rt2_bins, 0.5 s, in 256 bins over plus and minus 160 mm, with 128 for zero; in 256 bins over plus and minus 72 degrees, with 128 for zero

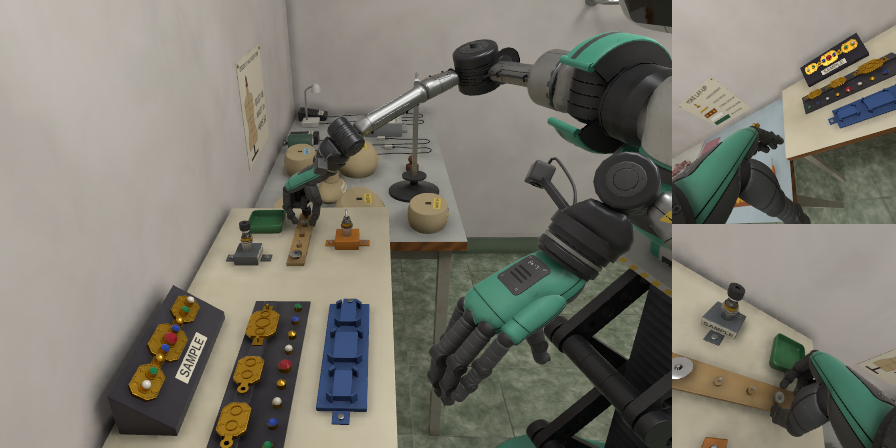R 540 -491 844, -1 0 -100, 84 -55 -1, 15, tips 15 26 124, 15 67 125, 6 45 71, -10 40 65, -21 38 58. L 457 180 993, 0 0 -100, -100 0 0, 96, tips 15 12 123, 21 -106 124, 4 -106 125, -12 -107 122, -28 -104 102. Base. Camera 696 551 1388, -19 -86 -47, -97 24 -5

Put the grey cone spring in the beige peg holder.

0 119 138 160 128 128 128 216 128 128 128 128 128 128 128 127 129 128 128 130 128 129 129 128 128 128 128 128 128 0 128 128 128 128 128 128 128 128 128 128 128 128 128 128 128 128 128 128
